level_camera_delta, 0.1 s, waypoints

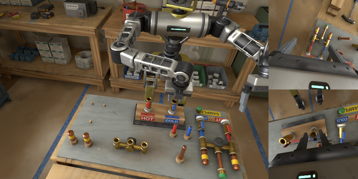R 193 593 582, 4 97 26, 99 0 -14, 38. L 449 474 421, 0 93 -36, -100 0 2, 110. Base. Camera 739, 0 67 74, 100 0 0

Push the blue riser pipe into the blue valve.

R505475490501522500500 L500500501500500500500 B500500501
